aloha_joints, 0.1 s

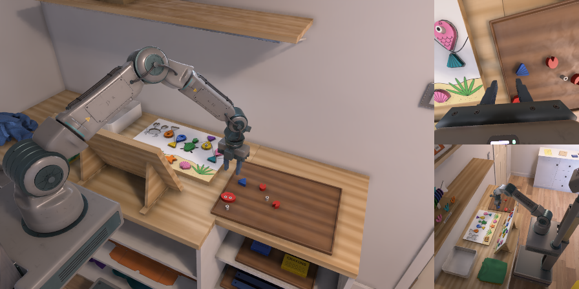R joints 13 61 -27 80 33 46 -46, 586 -295 70, 0 0 -100, -8 -100 0, 40. Torso joints 611. Base. Camera -266 -629 861, 73 34 -59, 44 -90 2
[0.225, 1.072, -0.465, 1.404, 0.578, 0.800, -0.804, 0.36, 0.611, 0.000, 0.000, 0.000]

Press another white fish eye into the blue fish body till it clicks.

[0.329, 1.124, -0.489, 1.293, 0.585, 0.860, -0.784, 0.36, 0.611, 0.000, 0.000, 0.000]
